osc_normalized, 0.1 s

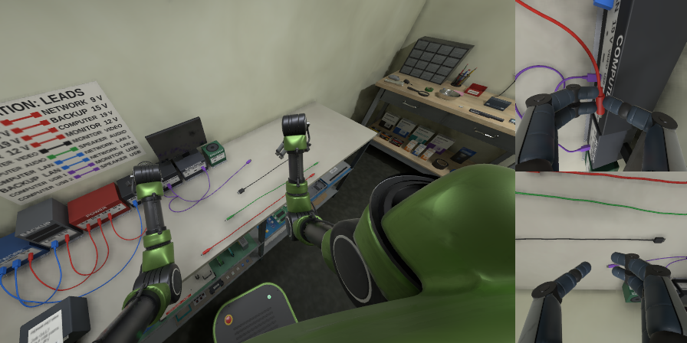R 585 -380 1046, 27 11 -96, -39 92 0, 29, tips 0 -23 145, 12 22 146, -12 23 147. L 725 203 955, 31 10 -94, 90 28 33, 5, tips 0 10 128, 12 -11 131, -12 -11 131. Base. Head -24 50. Camera 107 -32 1601, 58 -26 -77, -41 -91 0

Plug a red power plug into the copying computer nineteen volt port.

[0.000, 0.000, 0.000, 0.000, 0.000, 0.000, 0.54, 0.000, 0.000, 0.000, 0.000, 0.000, 0.000, 0.000, 0.000, 0.000, -0.063, 0.031, -0.010, -0.035, 0.010, 0.166, 1.00, 0.000, 0.000, 0.000, 0.000, 0.000, 0.000, 0.000, 0.000, 0.000, 0.000, 0.000, 0.000, 0.000, 0.000]
